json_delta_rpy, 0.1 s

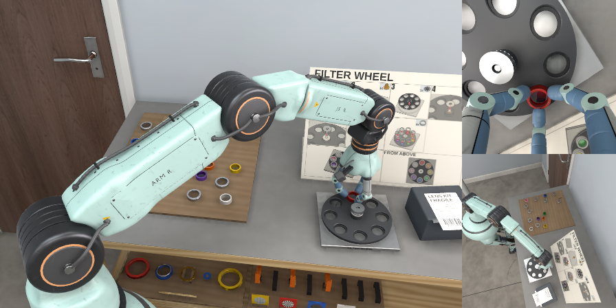R 342 -569 36, 0 0 -100, 95 31 0, 26, tips 0 -21 146, 18 10 146, -18 10 146. Base. Camera -483 -313 829, 78 5 -63, 5 -100 -2

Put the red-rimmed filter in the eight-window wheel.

{"arm": {"grip": 0.17, "thumb": {"thumb_x": 0.0, "thumb_y": -3.1, "thumb_z": 1.0}, "index": {"index_x": 3.1, "index_y": 2.0, "index_z": 1.0}, "middle": {"middle_x": -3.5, "middle_y": 2.0, "middle_z": 1.0}}}
